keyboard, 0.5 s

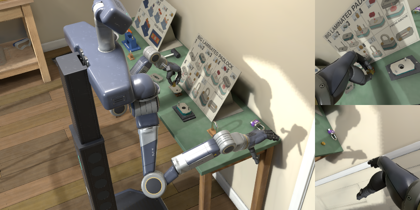R 372 1162 1080, 57 82 -5, 59 -37 71, 96, tips 15 -12 123, 21 106 124, 4 106 125, -13 107 122, -28 104 102. L 25 1212 1621, 0 100 0, -84 0 -55, 12, tips 15 -32 124, 24 -57 125, 6 -60 125, -10 -43 56, -22 -42 51. Base. Camera 1346, -3 64 77, 100 5 0

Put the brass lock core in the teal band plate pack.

R> s1 L> d41 f31 s83 e7 x12
